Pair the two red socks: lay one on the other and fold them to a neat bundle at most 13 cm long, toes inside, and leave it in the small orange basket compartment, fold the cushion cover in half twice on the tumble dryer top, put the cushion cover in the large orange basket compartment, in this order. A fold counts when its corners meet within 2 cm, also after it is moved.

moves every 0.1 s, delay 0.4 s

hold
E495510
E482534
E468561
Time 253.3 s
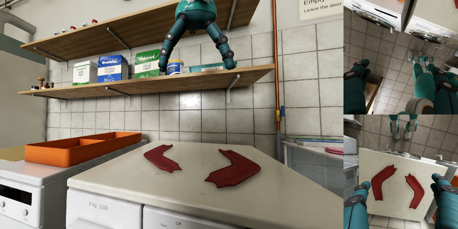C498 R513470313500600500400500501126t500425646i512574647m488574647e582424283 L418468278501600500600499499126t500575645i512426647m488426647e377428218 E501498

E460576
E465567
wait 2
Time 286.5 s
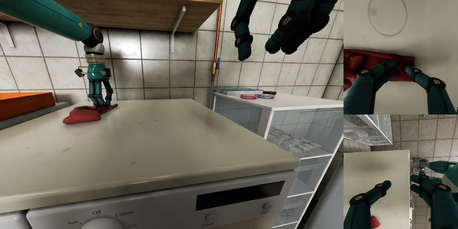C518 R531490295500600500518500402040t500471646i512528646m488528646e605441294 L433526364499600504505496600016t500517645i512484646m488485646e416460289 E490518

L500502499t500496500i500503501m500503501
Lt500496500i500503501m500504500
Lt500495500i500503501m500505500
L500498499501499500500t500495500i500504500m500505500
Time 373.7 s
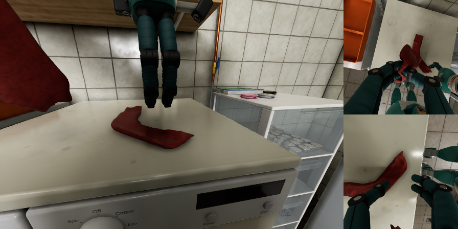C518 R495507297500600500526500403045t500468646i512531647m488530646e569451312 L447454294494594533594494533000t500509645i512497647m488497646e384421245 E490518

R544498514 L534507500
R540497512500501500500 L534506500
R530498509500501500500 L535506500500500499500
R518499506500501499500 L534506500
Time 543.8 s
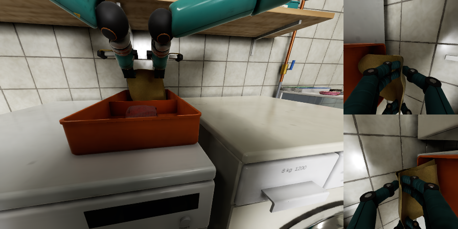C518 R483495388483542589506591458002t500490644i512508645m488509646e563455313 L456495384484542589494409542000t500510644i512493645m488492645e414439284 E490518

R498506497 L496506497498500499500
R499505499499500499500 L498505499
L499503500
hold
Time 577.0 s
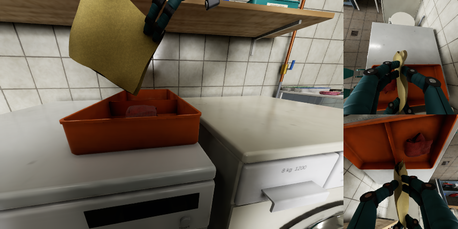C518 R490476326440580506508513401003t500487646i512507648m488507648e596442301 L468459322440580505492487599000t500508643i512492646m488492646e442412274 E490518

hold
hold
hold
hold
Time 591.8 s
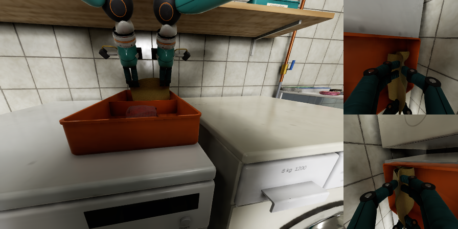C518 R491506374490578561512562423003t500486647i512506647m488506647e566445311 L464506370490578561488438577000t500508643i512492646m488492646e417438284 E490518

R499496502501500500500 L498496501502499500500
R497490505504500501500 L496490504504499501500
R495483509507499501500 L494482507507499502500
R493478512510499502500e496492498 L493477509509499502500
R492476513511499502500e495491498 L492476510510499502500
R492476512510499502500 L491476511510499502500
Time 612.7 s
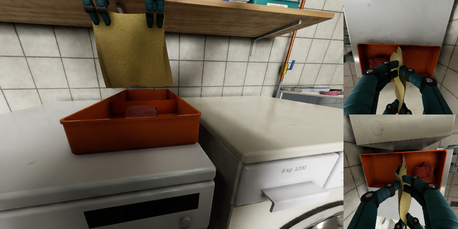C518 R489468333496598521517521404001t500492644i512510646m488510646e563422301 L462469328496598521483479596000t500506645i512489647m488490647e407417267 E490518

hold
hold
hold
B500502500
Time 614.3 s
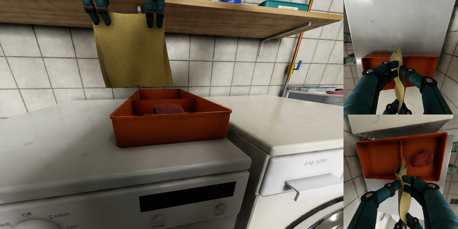C518 R489468333496598521517521404001t500492644i512510646m488510646e563422301 L462469328496598521483479596000t500506645i512489647m488490647e407417267 E490518

B495537501
B496535500
B496533500
B496530500
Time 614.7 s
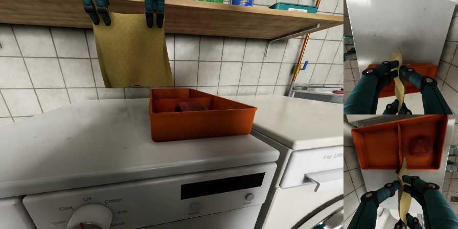C518 R489468333496598521517521404001t500492644i512510646m488510646e563422301 L462469328496598521483479596000t500506645i512489647m488490647e407417267 E490518

B497528500
B497525500
B497521500
B498516500
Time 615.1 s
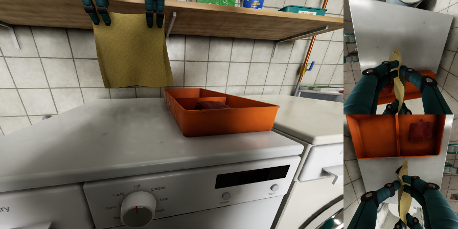C518 R489468333497598521517521404001t500492644i512510646m488510646e563422301 L462469328497598521483479596000t500506645i512489647m488490647e407417267 E490518

B499512500
B499507500
hold
hold
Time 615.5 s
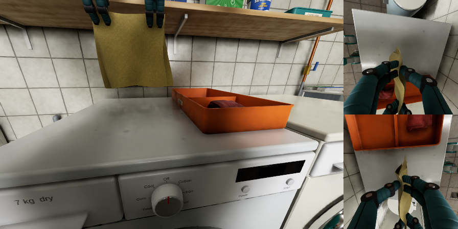C518 R489468333497598521517521404001t500492644i512510646m488510646e564422301 L462469328497598521483479596000t500506645i512489647m488490647e407417267 E490518

hold
hold
hold
hold
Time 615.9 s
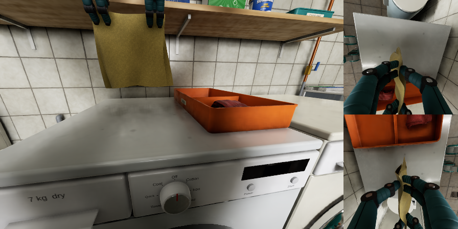C518 R489468333496598521517521404001t500492644i512510646m488510646e563422301 L462469328497598521483479596000t500506645i512489647m488490647e407417267 E490518

hold
hold
R500500500 L500500500
hold
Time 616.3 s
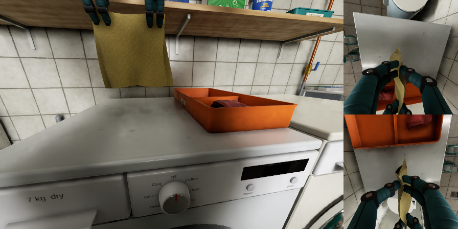C518 R489468333496598521517521404001t500492644i512510646m488510646e563422301 L462469328497598520483479596000t500506645i512489647m488490647e407417267 E490518

hold
hold
hold
R501502495499500500500 L501503495499500500500
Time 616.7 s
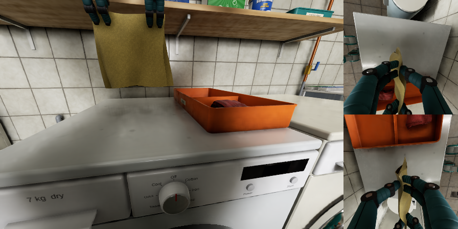C518 R489468333496598521517521404001t500492644i512510646m488510646e563422301 L462469328497598520483479596000t500506645i512489647m488490647e407417267 E490518

R502506488498500500500 L502506488498500500500
R504510478497500499500 L503510478496500499500
R506514470495500499500 L505513469495500499500
R507516465494500499500e510500499 L506516465494500499500
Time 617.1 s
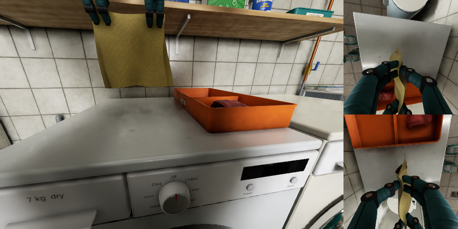C518 R489469332496598520517520404001t500492644i512510646m488510646e563422301 L462469327496598520483480596000t500506645i512489647m488490647e407417267 E490518

R507517463493500499500e509500499 L506517463494500499500
R507518463494500499500e508502500 L506519462494500499500
R506520464495500499500e507502500 L506520463494500499500
R506521466495500499500 L505520465495500500500
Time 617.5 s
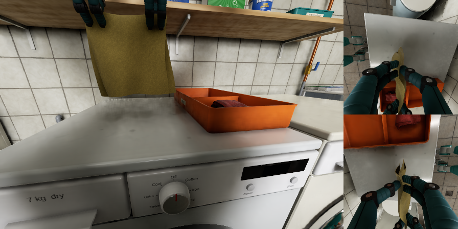C518 R492474320498599514517514403001t500492643i512510646m488510646e567423301 L464475315498599513483486598000t500506645i512489647m488490647e403418264 E490518

R506519469496500499500 L505519469496500500500
R504515477 L504515477
R503509485498500500500 L503509485498499499500
R501505493 L501505493
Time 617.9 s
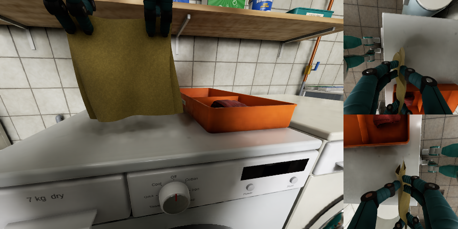C518 R494483304499600506518506402001t500492643i512510646m488510646e570423301 L467483299499600506483494598000t500505645i512489647m488490647e400418262 E490518

L500502498499500500500
hold
hold
hold
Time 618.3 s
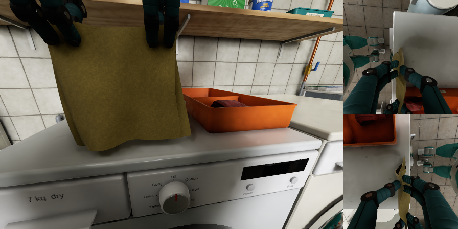C518 R496487296499600504518504402001t500492643i512510646m488510646e571425302 L468488292500600504483496598000t500505645i512489647m488490647e399419262 E490518

hold
hold
hold
hold
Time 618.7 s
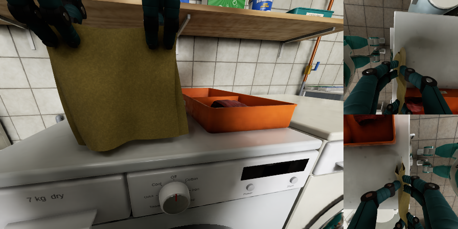C518 R496488296499600503518503402001t500492643i512510646m488510646e571425302 L468488292499600503483497598000t500505645i512489647m488490647e399419262 E490518

hold
hold
hold
hold
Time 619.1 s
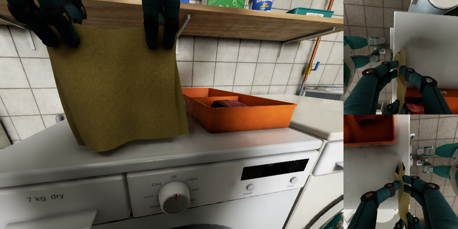C518 R496488297499600503518503402001t500492643i512510646m488510646e571425302 L468488292499600503483497598000t500505645i512489647m488490647e399419262 E490518

hold
hold
hold
hold
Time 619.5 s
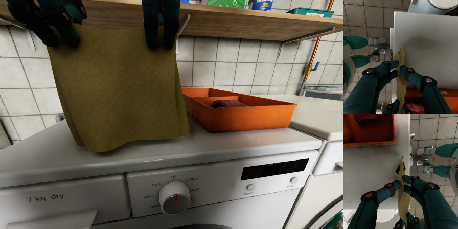C518 R496488297499600503518503402001t500492643i512510646m488510646e571425302 L468488292499600503483497598000t500505645i512489647m488490647e399419262 E490518

hold
hold
hold
hold
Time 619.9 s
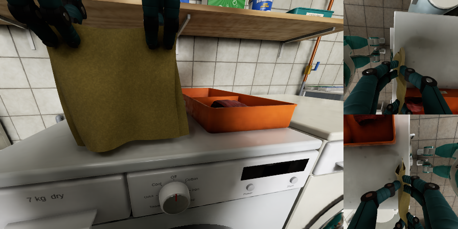C518 R496488296499600503518503402001t500492643i512510646m488510646e571425302 L468488292499600503483497598000t500505645i512489647m488490647e399419262 E490518

R502501494 L500501495e501496497
R503502488 L501502488
R504503480 L503504479
R504506475e499495497 L504506474
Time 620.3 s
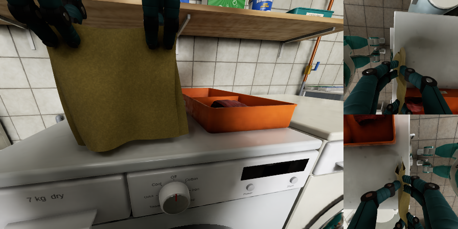C518 R496488297499600503518503402001t500492643i512510646m488510646e571425302 L468488292499600503483497598000t500505645i512489647m488490647e399419262 E490518

R504512477499500499500e497496498 L504511477499500500500
R503516484498500499500 L503516484498500500500
R501519494497500500500 L501520495497500500500
R500520504497501500500 L499520504496500499500
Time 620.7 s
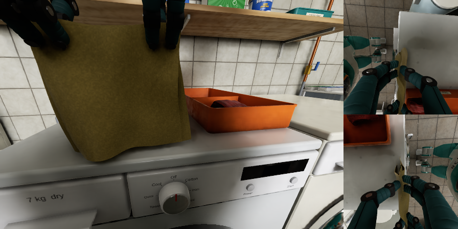C518 R497489289499600503518504402001t500492643i512510646m488510646e571423301 L470490284500600504483496598000t500505645i512489647m488490647e399417260 E490518

R498519514497501499500 L497518514496500499500
R496516522497500499500 L496516521497500500500
R496516525497500499500 L496515525498500500500
R497517525497500500500e498513506 L495516526498499499500e502512510
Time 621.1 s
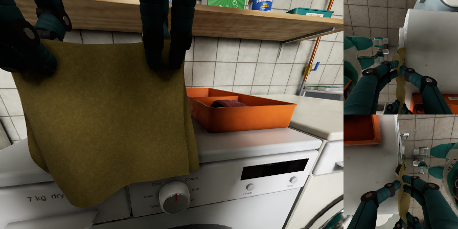C518 R498497285500600500517500401001t500492643i512510646m488510646e570426303 L470498280500600500483500599000t500505645i512489647m488490647e399420263 E490518

R496518525498500500500 L495518525498499499500e503511510
R496518525498500500500 L495519525498500500500
R496520524 L496519524
R496520522499500500500 L496519522499500500500
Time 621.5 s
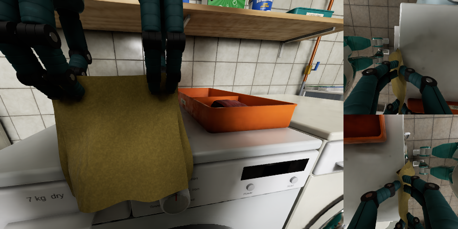C518 R496505295501600495517495402001t500492643i512510646m488510646e569433306 L468505290501600495483505598000t500505645i512489647m488490647e400426268 E490518

R497519520499500500500 L496519520499500499500
R497519519 L497519519
R497517516500500500500 L497517516
R498515513 L497515513
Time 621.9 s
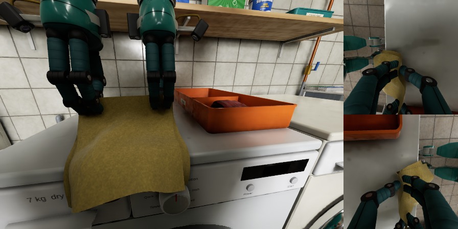C518 R494513305501600492517492402001t500492643i512510646m488510646e567440309 L467514301501600492483508598000t500505645i512489647m488490647e401432273 E490518

R499514510 L498513510
R499512508501500500500e497503501 L499512507
R499509505 L499509506501500501500
R499507503 L499507504
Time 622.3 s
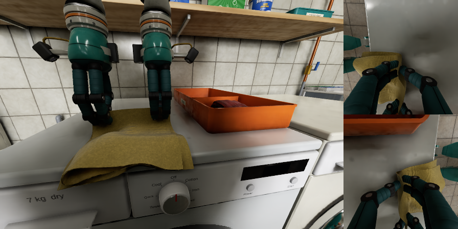C518 R493521313501600492517492402001t500492643i512510646m488510646e565446311 L465521308502600492483508598000t500505645i512489647m488490647e403437277 E490518

R500506502
hold
hold
hold
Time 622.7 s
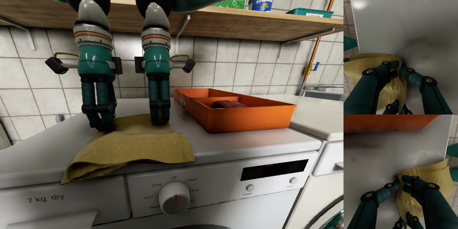C518 R492524315501600493518493402001t500492643i512510646m488510646e564447312 L465525311501600493483507598000t500506645i512489647m488490647e404440279 E490518

Rt500519489i500484492m500483491 Lt500477486i500518491m500519491
Rt500502497i500499498m500498497 Lt500497495i500503497m500503497
Rt500482502i500517501m500516501 Lt500520500i500485500m500484500
Rt500475502i500523501m500522501 Lt500527500i500478500m500477500
Rt500474502i500524501m500525501 Lt500529501i500477501m500476501
R500499499t500486500i500513500m500514500 Lt500515500i500487500m500486500
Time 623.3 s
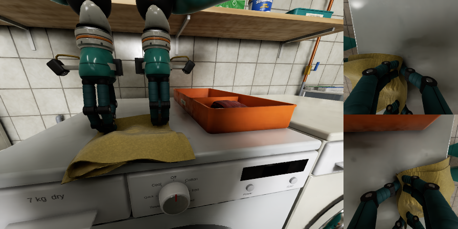C518 R492524316501600493518493402002t500491643i512510646m488510646e564447312 L465526311501600493483507598000t500506645i512489647m488490647e404440279 E490518

Rt500496500i500505500m500505500 Lt500505500i500495500m500495500
hold
R500498500 L500499500t500499500
R500495500501500500500 L500496500
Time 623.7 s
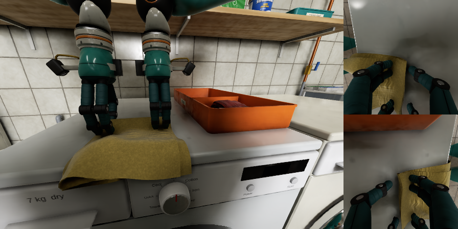C518 R492525316501600493517493402047t500467645i512531646m488531646e564447312 L465526311501600493483507598047t500533646i512469647m488469647e404440278 E490518

R500491500 L500491500501500500500
R500486501501500500500 L500486500502500500500
R500482500502500500500 L500482500
R500480499502500501500 L500480499502500500500
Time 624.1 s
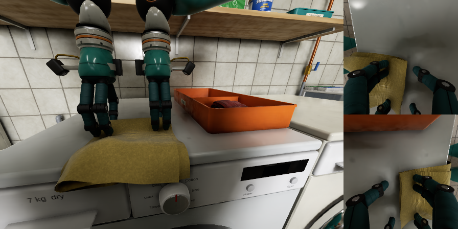C518 R492525315501600493517493402051t500465645i512534646m488533646e564447311 L465525311501600493483507598051t500535645i512467647m488466647e404439278 E490518

R501480495502500501500 L500480495e498484491
R503480488502500500500 L501480488502500501500e498484490
R506481480502500500500e508483493 L502482480502500501500e493486488
R509486473502500500500e510484493 L503486472502500500500
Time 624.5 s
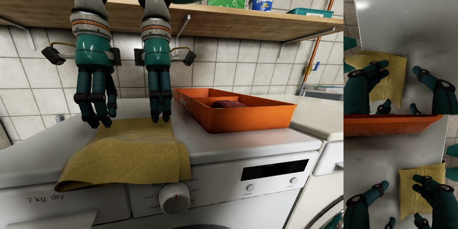C518 R492518315501600496518495402051t500466645i512534646m488533646e565443310 L465519311501600495483505598051t500535645i512467647m488466647e403436276 E490518

R512491471502500500500e512486493 L505490469502500500500
R513497471 L505497469
R512500476 L505500474
R508501483 L504501482
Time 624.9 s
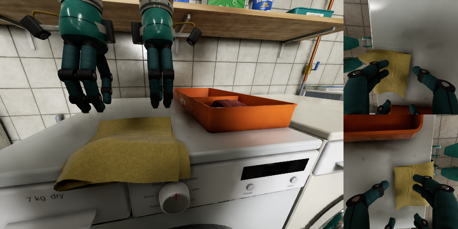C518 R494509309500600499517499402051t500466645i512534646m488533646e569436308 L465510304500600499483501599051t500535645i512467647m488466647e401429271 E490518

R505501491 L502502490
R502501497
R500501499500500500500
L500500500
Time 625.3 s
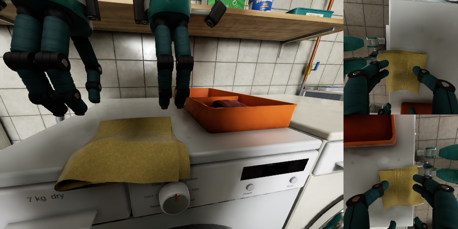C518 R500508298500600500517500402051t500466645i512534646m488533646e573434306 L468508292500600500483500599051t500535645i512467647m488466647e400426268 E490518

hold
R496502502501500500500 L497500499
R490505504502500500500 L492500499
R483510505504500501500 L487500498
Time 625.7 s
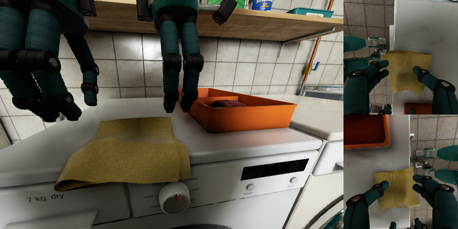C518 R501508296500600500517500402051t500466645i512534646m488533646e573434306 L468509290500600500483500599051t500535645i512467647m488466647e399426268 E490518

R477513506505500501500 L482500497
R477514506505500501500 L482501497
R482515506505500501500 L485501497
R489515504e486504502 L491500498
